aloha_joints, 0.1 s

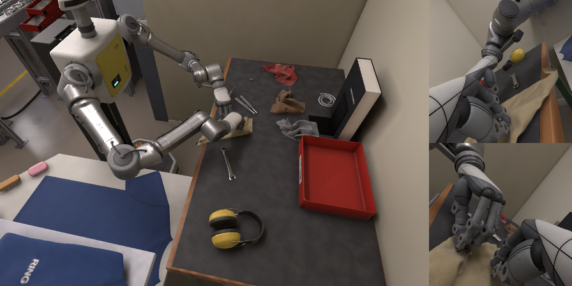R joints 58 52 -58 100 88 -30 -14, 714 -84 952, 19 36 -91, 42 81 41, 0, tips 18 44 134, 25 55 135, 7 54 135, -11 56 132. L joints 42 27 -41 110 47 -54 8, 647 -46 952, 20 -35 -92, -47 79 -40, 0, tips 18 -45 134, 25 -56 135, 7 -54 135, -11 -55 132. Torso joints 716. Base. Camera 788 -873 1820, -14 61 -78, 98 21 -1
[0.737, 0.475, -0.722, 1.919, 0.814, -0.943, 0.133, 0.00, 0.018, -0.045, 0.134, 0.025, -0.056, 0.135, 0.007, -0.054, 0.135, -0.011, -0.055, 0.132, 1.004, 0.908, -1.020, 1.740, 1.529, -0.523, -0.251, 0.00, 0.018, 0.044, 0.134, 0.025, 0.055, 0.135, 0.007, 0.054, 0.135, -0.011, 0.056, 0.132, 0.716, 0.000, 0.000, 0.000]

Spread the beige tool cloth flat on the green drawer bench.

[0.728, 0.472, -0.727, 1.911, 0.809, -0.931, 0.124, 0.00, 0.019, -0.060, 0.129, 0.023, -0.047, 0.132, 0.007, -0.049, 0.133, -0.011, -0.051, 0.132, 0.995, 0.901, -1.023, 1.735, 1.521, -0.516, -0.256, 0.00, 0.018, 0.048, 0.133, 0.024, 0.052, 0.134, 0.007, 0.053, 0.135, -0.011, 0.056, 0.132, 0.716, 0.000, 0.000, 0.000]
